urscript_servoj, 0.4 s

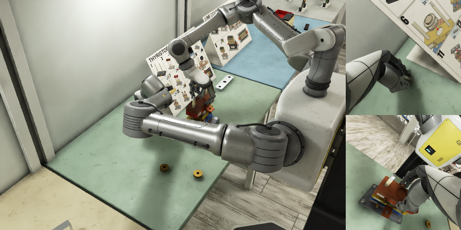R joints 106 45 -111 90 -38 87 45, 492 -101 173, 0 0 -100, -100 -3 0, 53, tips 13 16 134, 26 85 135, 7 85 135, -11 46 60. L joints 83 31 -94 86 51 -48 70, 742 -35 35, 0 0 -100, -92 40 0, 21, tips 15 -31 134, 25 -68 136, 7 -70 136, -11 -43 71. Torso joints 656. Base. Camera -81 903 987, 46 -64 -62, -81 -58 0
servoj([1.8416, 0.7833, -1.9397, 1.5687, -0.6545, 1.5195, 0.7852]) # right
rq_move(125) # right
set_thumb([0.013, 0.016, 0.134]) # right
set_index([0.026, 0.085, 0.135]) # right
set_middle([0.007, 0.085, 0.135]) # right
set_ring([-0.011, 0.046, 0.060]) # right
servoj([1.4535, 0.5335, -1.6492, 1.5093, 0.8868, -0.8303, 1.2220]) # left
rq_move(202) # left
set_thumb([0.015, -0.031, 0.134]) # left
set_index([0.025, -0.068, 0.136]) # left
set_middle([0.007, -0.070, 0.136]) # left
set_ring([-0.011, -0.043, 0.071]) # left
set_torso([0.656])
set_base([0.000, 0.000, 0.0000])

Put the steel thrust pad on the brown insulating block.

servoj([1.8960, 0.8081, -1.9099, 1.5590, -0.6191, 1.5931, 0.8001]) # right
rq_move(82) # right
set_thumb([0.012, 0.008, 0.134]) # right
set_index([0.026, 0.095, 0.135]) # right
set_middle([0.007, 0.094, 0.135]) # right
set_ring([-0.011, 0.044, 0.069]) # right
servoj([1.4490, 0.5306, -1.6493, 1.5042, 0.8822, -0.8276, 1.2230]) # left
rq_move(237) # left
set_thumb([0.017, -0.037, 0.134]) # left
set_index([0.026, -0.058, 0.136]) # left
set_middle([0.007, -0.061, 0.136]) # left
